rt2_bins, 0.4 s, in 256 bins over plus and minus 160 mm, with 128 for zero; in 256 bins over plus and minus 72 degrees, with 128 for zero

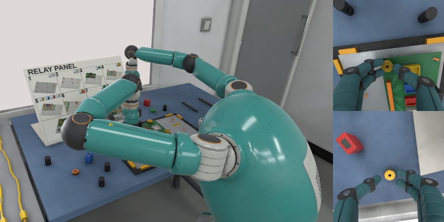R 643 -310 32, 0 1 -100, 61 79 1, 30, tips 0 -24 145, 12 23 146, -12 23 147. L 422 67 46, 1 0 -100, 76 -65 0, 16, tips 0 17 145, 12 -18 147, -12 -14 147. Base. Camera -17 804 623, 33 -82 -46, -91 -41 8

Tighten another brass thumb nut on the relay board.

0 128 128 118 128 128 128 239 128 137 128 128 120 128 128 118 127 127 158 153 127 128 147 183 128 136 128 128 120 128 128 117 128 128 128 128
